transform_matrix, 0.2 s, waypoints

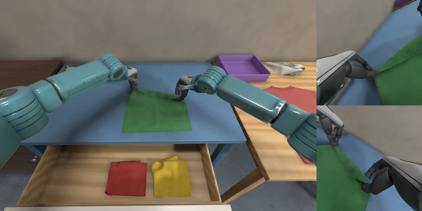R 673 -92 813, 7 27 -96, 99 6 9, 26, tips 15 26 124, 21 67 126, 4 67 125. L 737 120 809, 9 -2 -100, -97 20 -9, 0, tips 15 -44 125, 22 -51 126, 3 -53 126. Base. Head 0 47. Camera 186 0 1271, 68 0 -73, 0 -100 0
right matrix: -0.085 0.994 0.067 0.673 0.961 0.064 0.270 -0.092 0.264 0.087 -0.960 0.813; gripper: 0.026; thumb: 0.015 0.026 0.124; index: 0.021 0.067 0.126; middle: 0.004 0.067 0.125
left matrix: -0.203 -0.975 0.090 0.737 -0.979 0.203 -0.015 0.120 -0.003 -0.091 -0.996 0.809; gripper: 0.000; thumb: 0.015 -0.044 0.125; index: 0.022 -0.051 0.126; middle: 0.003 -0.053 0.126
base: 0.000 0.000 0.000
head: 0.002 0.821

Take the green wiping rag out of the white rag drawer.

right matrix: -0.085 0.994 0.067 0.674 0.961 0.064 0.270 -0.092 0.264 0.087 -0.961 0.815; middle: 0.004 0.068 0.125
left matrix: -0.203 -0.975 0.090 0.738 -0.979 0.203 -0.015 0.121 -0.003 -0.092 -0.996 0.809; thumb: 0.017 -0.064 0.118; index: 0.020 -0.040 0.121; middle: 0.005 -0.045 0.123
